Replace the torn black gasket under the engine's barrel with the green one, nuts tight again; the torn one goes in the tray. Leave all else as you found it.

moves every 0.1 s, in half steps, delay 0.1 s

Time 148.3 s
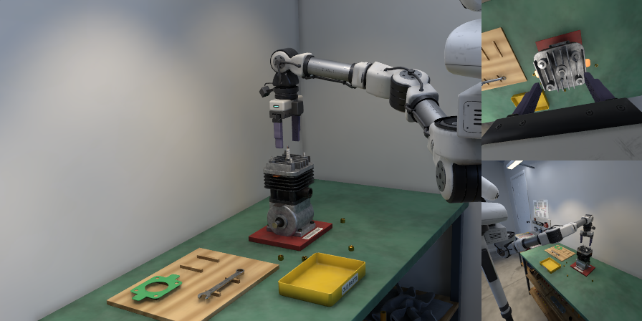C514 R528603690501600501555499584083e599560637

R500552502498498500500
R500546500
R500534500500500500500
R500524500
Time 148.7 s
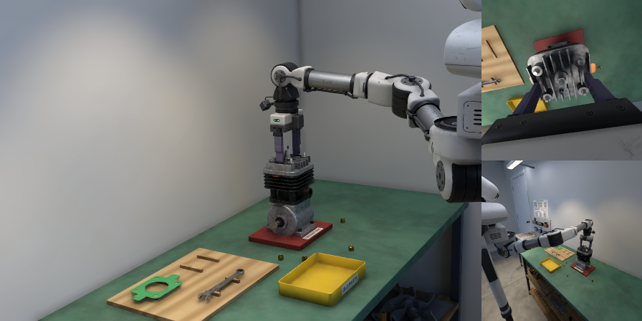C514 R528612690501600500554500584083e601564638

R500522500
R500516500
R500508500
R500502500
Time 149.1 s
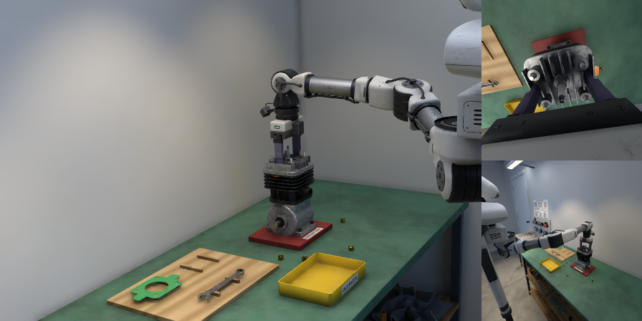C514 R528616690501600500554500584083e601565639

hold
R500500500500500500482
hold
hold
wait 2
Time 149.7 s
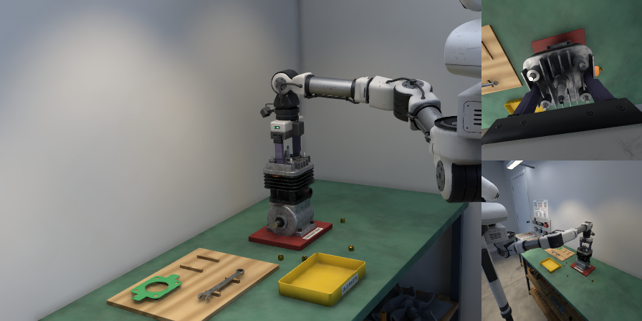C514 R528616690501600500554500584079e601566639

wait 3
R500492500
R500480500
R500456500
R500438498
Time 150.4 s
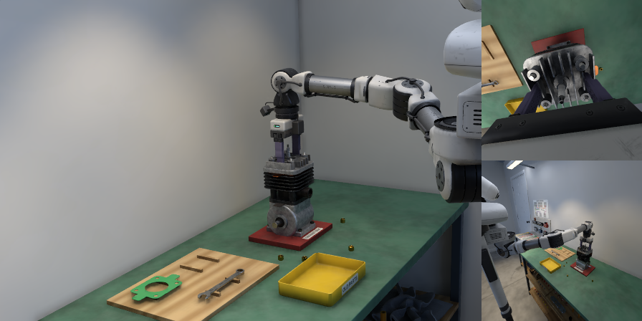C514 R528612690501600500555500584079e601564638

R500428498
R504430502
R527444510
R556462519
